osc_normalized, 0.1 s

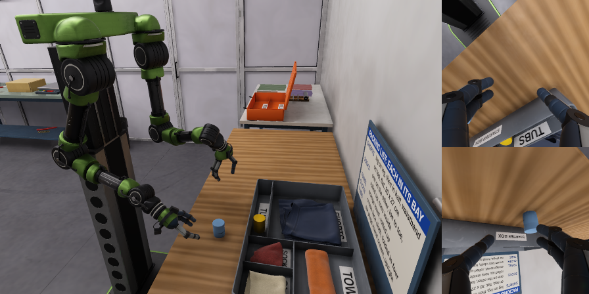R 375 -217 107, 63 38 -67, -52 85 0, 69, tips 0 -44 145, 12 42 147, -12 43 147. L 424 123 155, 0 0 -100, 67 74 0, 71, tips 0 45 146, 12 -44 146, -12 -44 147. Base. Camera 714 -1016 849, -23 88 -42, 97 24 -5

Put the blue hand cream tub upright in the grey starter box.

[0.008, -0.003, 0.008, -0.008, 0.020, 0.000, -0.10, 0.000, 0.000, 0.000, 0.000, 0.000, 0.000, 0.000, 0.000, 0.000, 0.001, -0.025, -0.001, 0.000, 0.000, 0.000, -0.14, 0.000, 0.000, 0.000, 0.000, 0.000, 0.000, 0.000, 0.000, 0.000, 0.000, 0.000, 0.000]
